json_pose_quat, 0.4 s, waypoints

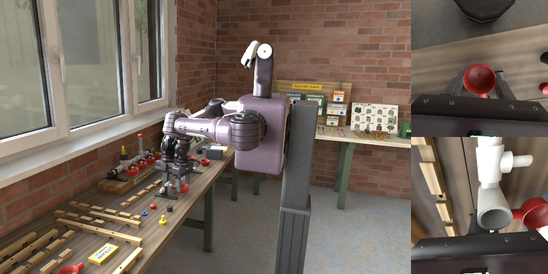R 547 -125 47, 3 26 -97, -100 1 -3, 0. L 439 -121 51, -2 1 -100, 27 96 0, 59. Base. Camera -91 1122 692, 31 -91 -27, -95 -32 2
{"right": {"position": [0.547, -0.125, 0.047], "rotation": [0.104, -0.698, 0.704, 0.080], "gripper": 0.000}, "left": {"position": [0.439, -0.121, 0.051], "rotation": [0.012, -0.136, -0.991, -0.002], "gripper": 0.059}, "base": [0.000, 0.000, 0.000]}

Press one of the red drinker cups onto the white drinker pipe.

{"right": {"position": [0.529, -0.124, 0.046], "rotation": [0.092, -0.700, 0.702, 0.093]}, "left": {"position": [0.458, -0.119, 0.050], "rotation": [-0.002, -0.133, -0.991, -0.002], "gripper": 0.049}, "base": [0.000, 0.000, -0.001]}
